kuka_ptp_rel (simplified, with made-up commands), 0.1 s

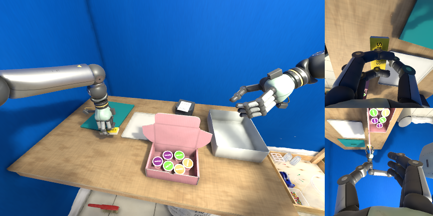R joints 135 52 -130 91 -31 70 -24, 548 -181 366, -13 81 -57, -99 -17 -2, 42, tips 0 -31 145, 23 29 147, 0 29 147, -23 29 147. L joints 114 44 -125 81 -77 20 -49, 585 375 119, -3 0 -100, 99 13 -3, 37, tips 0 28 149, 23 18 116, 0 -27 148, -23 19 115. Torso joints 733. Base. Camera 140 15 615, 80 13 -58, 17 -99 0

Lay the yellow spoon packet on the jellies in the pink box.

R: PTP_REL {A1 0.11, A2 0.10, A3 0.00, A4 0.16, A5 -0.05, A6 -0.06, A7 0.01}
R: GRIP(42.2)
L: PTP_REL {A1 0.07, A2 0.12, A3 0.03, A4 0.19, A5 -0.03, A6 -0.07, A7 0.07}
L: GRIP(21.8)
